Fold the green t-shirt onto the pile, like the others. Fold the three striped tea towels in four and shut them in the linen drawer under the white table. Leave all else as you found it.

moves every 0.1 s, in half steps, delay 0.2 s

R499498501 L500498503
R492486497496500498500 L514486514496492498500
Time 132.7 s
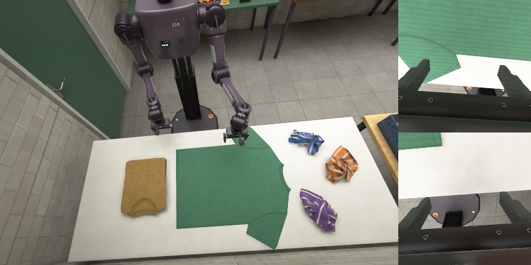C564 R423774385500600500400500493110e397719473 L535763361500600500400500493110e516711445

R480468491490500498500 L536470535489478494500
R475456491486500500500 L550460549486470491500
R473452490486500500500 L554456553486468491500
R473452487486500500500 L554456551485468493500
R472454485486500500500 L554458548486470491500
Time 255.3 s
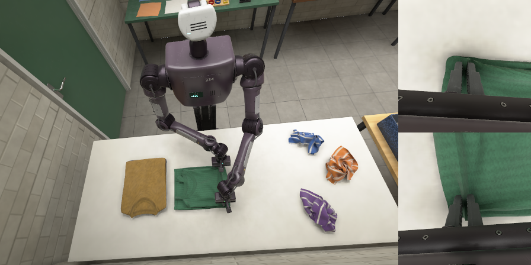C564 R513802326502597474400500495008e434734382 L516802274502597475400500494008e554722363

L499502501500500500497
hold
R499502501500500500497 L501500501
hold
hold
R494484503497498500500 L501484501496498501500
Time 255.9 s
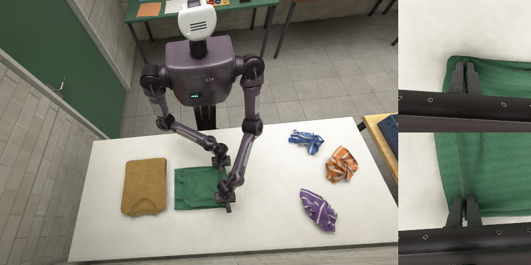C564 R513802326502597474400500494007e434734382 L516802274502597475400500494004e554722363

R489466503494494500500 L501464501493494501500
R487458501493494501500 L500456503492494500500
R487454501491492503500 L500454503490492501500
R480450500490488504500 L503452503490488504500
R473446498489484505500 L504446502487484507500
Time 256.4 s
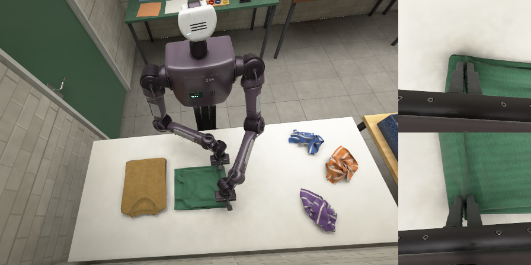C564 R511795326502595470400499491007e429733381 L516795274502595470400499490004e556724366

R470444498487482507500 L507444504486482505500
R470444498486480508500 L506444506486480505500
R472448494486480508500 L508446506486478508500
R472450488486478511500 L511448506486478511500
R471450487487478512500 L514448506486478511500
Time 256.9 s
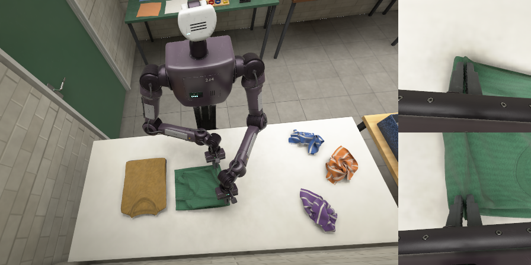C564 R504781325502592460403492476007e417729374 L518781275502592460403492476004e562727374

R471448487487478512500 L513450507487478512500
R472450488486478511500 L511450509487478512500
R471450487484476512500 L511448509484476512500
R471450487486476514500 L513450507484476512500
R473450487487478512500 L513450507486478511500
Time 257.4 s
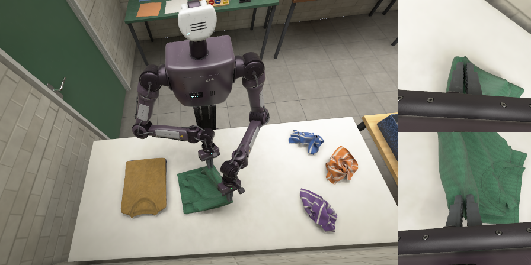C564 R495766321503585447413476457006e406722366 L521766276502585447413475457004e566729381

R475454482488480514500 L510454507487480512500
R476458475490482515500 L506456506490482515500
R478460474490482515500 L506460506490482515500
R479460476490482515500 L504460507490480515500
R478458474490482515500 L504458507490480515500
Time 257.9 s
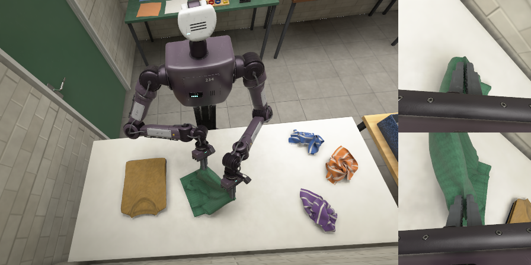C564 R488753315503579439427460444006e398715363 L524753278503579438427459445003e571729385

R478458474490482515500 L504458507490482515500
R478460474488482517500 L507460507491482514500
R479460473488482517500 L507460507490482515500
R479458473490482515500 L504458507490482515500
R481462477491482514500 L504462507491482514500
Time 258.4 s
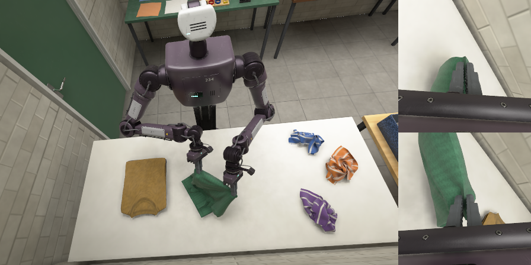C564 R483743308503574432443446438006e393713364 L525743279504574432444446438003e574728387

R488476487493490510500 L504476504494490508500
hold
L501498501
hold
L500498503
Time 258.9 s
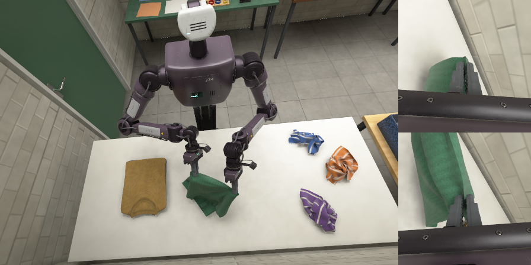C564 R479735302504569428456436436006e391712367 L526736280504570428456437436003e577727387

hold
R501498504
R503498506
hold
R500498503501498501500
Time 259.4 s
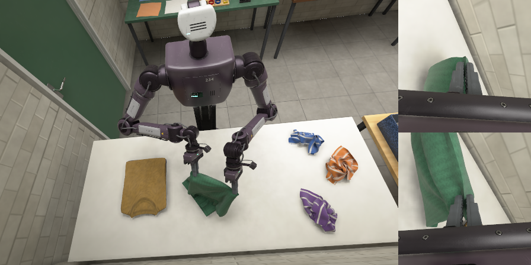C564 R479735302504569428456437436006e391712366 L526736280504570428456437436003e577726387

R500498503
R501500504500500500500
hold
hold
hold
